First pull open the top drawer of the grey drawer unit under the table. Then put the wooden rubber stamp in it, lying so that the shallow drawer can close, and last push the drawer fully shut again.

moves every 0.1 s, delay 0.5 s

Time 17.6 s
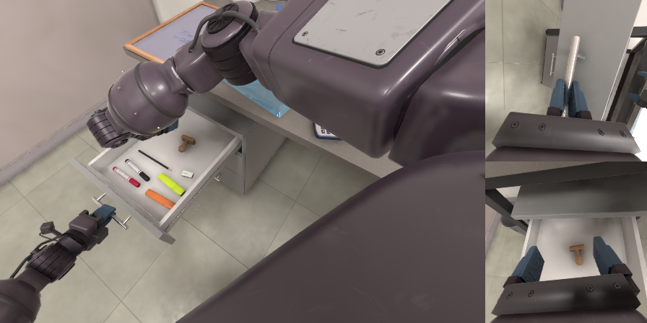C559 R436612358533558575591500460091e497543333 L396656296515554583533418547012e379584187

L529500546e518510542
L529500545e520509542
L529500545e522508542
L529500545e525506543
L530500545499499500500e527504543
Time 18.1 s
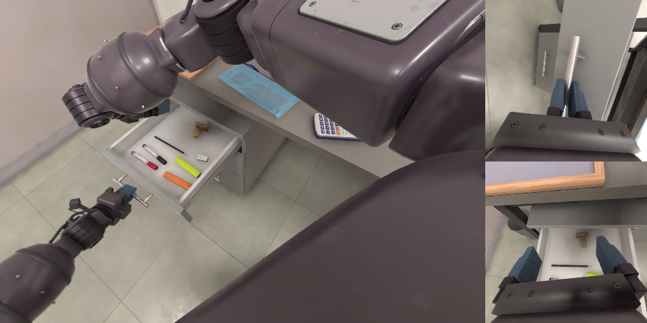C559 R433603360534557575591500459094e496539334 L409656315514554583534418547012e385589206

L529500544e529502543
L529500544
L529500543
L529500542
L527500538
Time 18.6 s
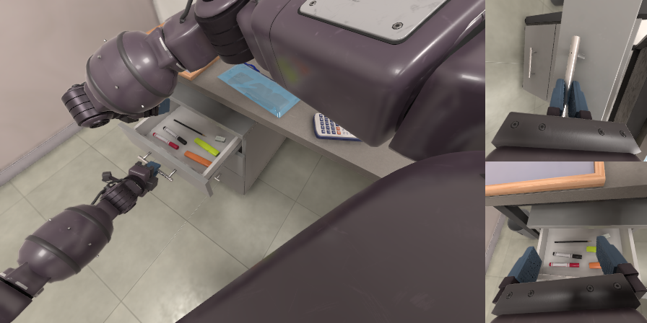C559 R433603360534557575591500459094e496539334 L425656338514553583534418547012e397593227

L523500533499499499500
L517500524
L513500518
L511500514
L511501515
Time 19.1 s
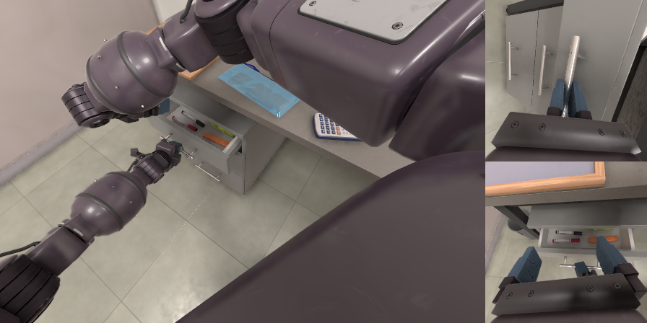C559 R433603360533557575591500459094e496539334 L440656360514554583534419547012e414591249

L511501514
L510501513
L506501507
L503501502
hold
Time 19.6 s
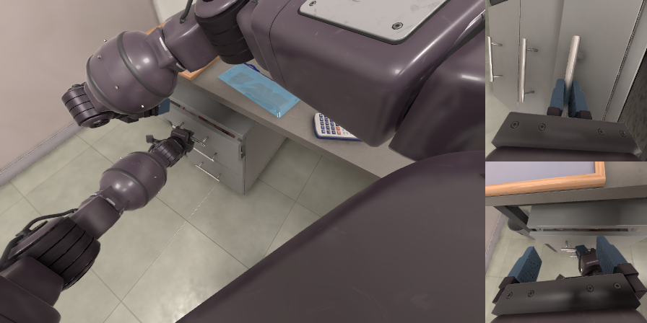C559 R433603360534557575591500459094e496539334 L447656370514554583534419547012e426587259

hold
hold
L502500500
L500500500500499499524
hold
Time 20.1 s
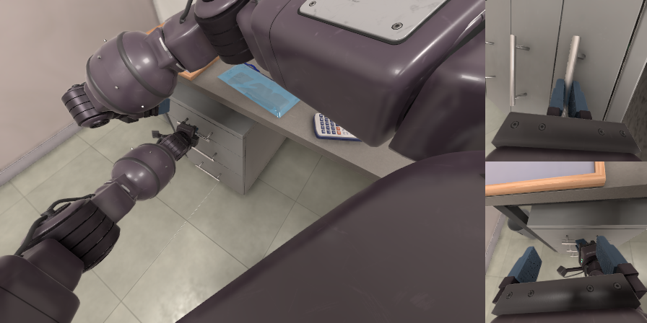C559 R433603360534557575591500459094e496539334 L450656374514554583534419547012e431585263

hold
hold
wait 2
L500500498500500500505
L498496492
L496491485500500500519
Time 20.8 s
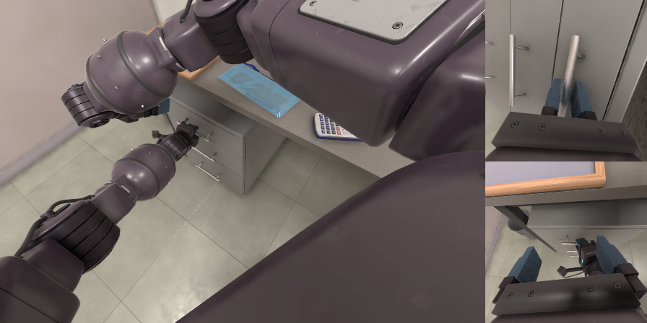C559 R433603360533557575591500459094e496538334 L450656374514554583534418547035e431586263

L491485475e457508472
L487483468500501500529e452506466
L481483463e453505463
L480486464500500500520e459504464
L482489472500500500500e469501471
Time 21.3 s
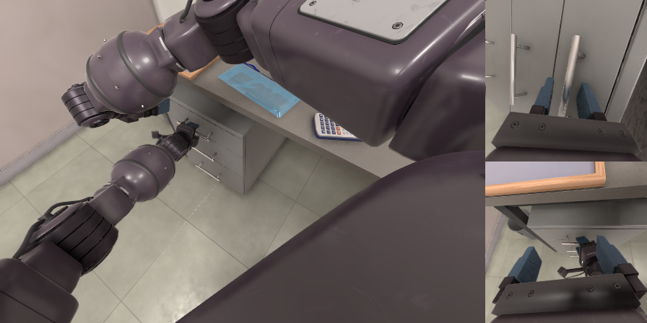C559 R433603360534557575591500459094e496539334 L450655372514554583533419547047e426588259

L487493480e479499480
L493496490
R501500500 L497499496
hold
hold
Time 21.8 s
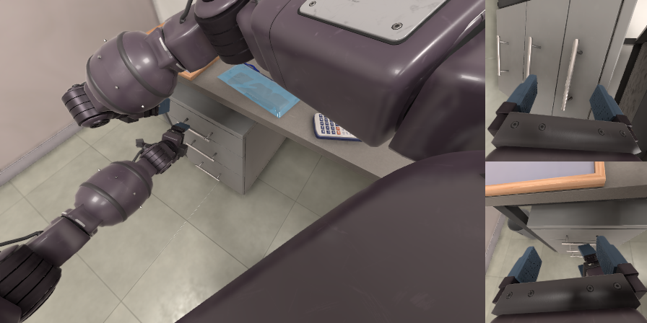C559 R433603360534557575591500459094e496539334 L442647356513554583533419548094e404590241

hold
R500500500 L500500500
hold
hold
hold
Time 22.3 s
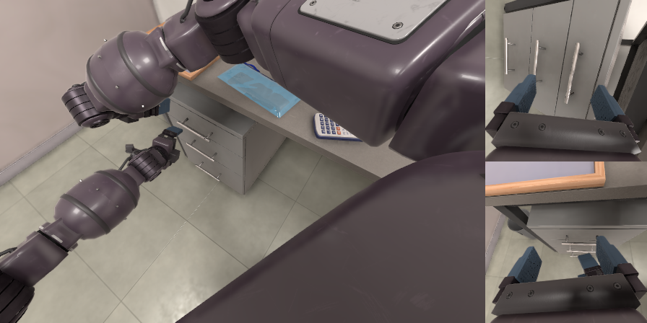C559 R433603360533557575591500459094e496539334 L439645352514554583534419547094e402590239

hold
hold
hold
hold
hold
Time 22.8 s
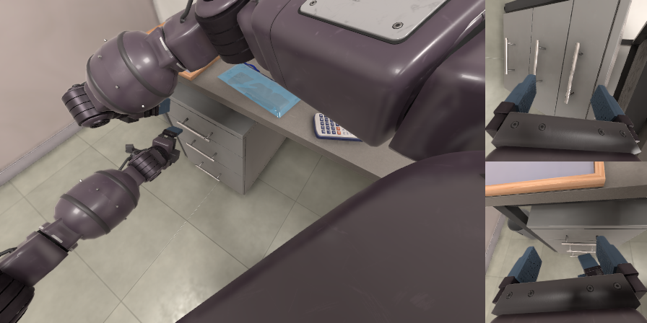C559 R433603360534557575591500459094e496539334 L439645352514554583534419547094e402590239

hold
hold
hold
hold
hold
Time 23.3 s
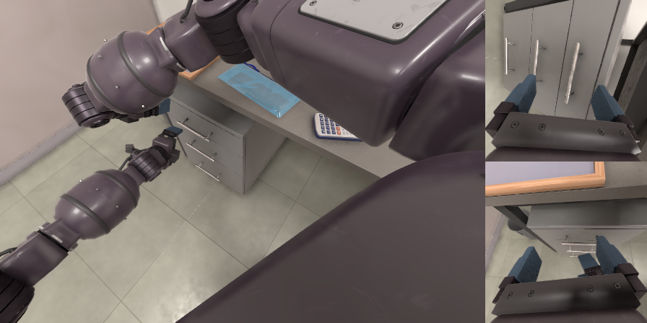C559 R433603360534557575591500459094e496539334 L439645352514554583534419547094e402590239

done
